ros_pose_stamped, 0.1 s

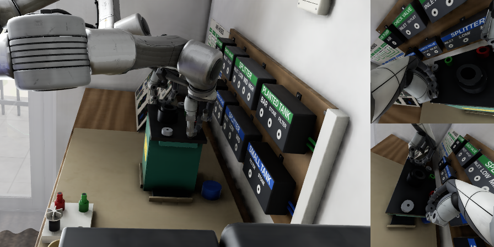R 704 -94 223, -1 -1 -100, 39 92 -1, 19, tips 16 33 133, 26 69 135, 7 68 134, -11 44 66. L 639 97 224, 0 1 -100, -89 -45 0, 19, tips 16 -33 133, 25 -67 134, 6 -69 134, -11 -44 66. Base. Camera 516 -941 623, 18 90 -40, 98 -13 14
right_pose: {position: {x: 0.7039, y: -0.0939, z: 0.2234}, orientation: {x: -0.202, y: -0.979, z: 0.007, w: 0.002}}
right_gripper: {position: 0.0188}
right_thumb: {thumb_x: 0.0158, thumb_y: 0.0333, thumb_z: 0.1333}
right_index: {index_x: 0.0256, index_y: 0.0687, index_z: 0.1351}
right_middle: {middle_x: 0.0066, middle_y: 0.0679, middle_z: 0.1338}
right_ring: {ring_x: -0.0110, ring_y: 0.0437, ring_z: 0.0663}
left_pose: {position: {x: 0.6392, y: 0.0966, z: 0.2241}, orientation: {x: -0.852, y: 0.524, z: 0.004, w: 0.002}}
left_gripper: {position: 0.0193}
left_thumb: {thumb_x: 0.0157, thumb_y: -0.0326, thumb_z: 0.1333}
left_index: {index_x: 0.0251, index_y: -0.0671, index_z: 0.1344}
left_middle: {middle_x: 0.0065, middle_y: -0.0692, middle_z: 0.1342}
left_ring: {ring_x: -0.0107, ring_y: -0.0438, ring_z: 0.0663}
base: {forward: 0.0000, left: 0.0000, turn_left: 0.000}

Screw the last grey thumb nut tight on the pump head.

right_pose: {position: {x: 0.7035, y: -0.0928, z: 0.2245}, orientation: {x: -0.374, y: -0.927, z: 0.002, w: 0.000}}
right_gripper: {position: 0.0039}
right_thumb: {thumb_x: 0.0168, thumb_y: 0.0521, thumb_z: 0.1273}
right_index: {index_x: 0.0236, index_y: 0.0570, index_z: 0.1314}
right_middle: {middle_x: 0.0065, middle_y: 0.0589, middle_z: 0.1307}
right_ring: {ring_x: -0.0110, ring_y: 0.0447, ring_z: 0.0634}
left_pose: {position: {x: 0.6400, y: 0.0980, z: 0.2245}, orientation: {x: -0.744, y: 0.668, z: -0.001, w: 0.000}}
left_gripper: {position: 0.0043}
left_thumb: {thumb_x: 0.0167, thumb_y: -0.0520, thumb_z: 0.1273}
left_index: {index_x: 0.0240, index_y: -0.0582, index_z: 0.1314}
left_middle: {middle_x: 0.0062, middle_y: -0.0582, middle_z: 0.1301}
left_ring: {ring_x: -0.0107, ring_y: -0.0443, ring_z: 0.0634}
base: {forward: 0.0000, left: 0.0000, turn_left: -0.001}
